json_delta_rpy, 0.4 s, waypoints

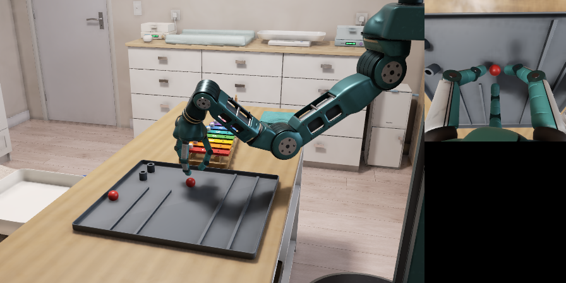R 583 198 843, -1 -1 -100, -87 49 0, 39, tips 0 -28 152, 24 14 153, -24 14 153. Base. Camera 186 1297 1366, 27 -89 -35, -96 -29 0

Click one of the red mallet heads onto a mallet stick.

{"arm": {"position": {"x": 1.0, "y": 8.0, "z": -7.1}, "rotation": {"roll": 0.3, "pitch": -0.1, "yaw": 0.0}, "thumb": {"thumb_x": 0.0, "thumb_y": -0.1, "thumb_z": 0.0}, "index": {"index_x": 0.4, "index_y": -0.4, "index_z": 0.0}, "middle": {"middle_x": 0.1, "middle_y": -0.1, "middle_z": 0.0}}}
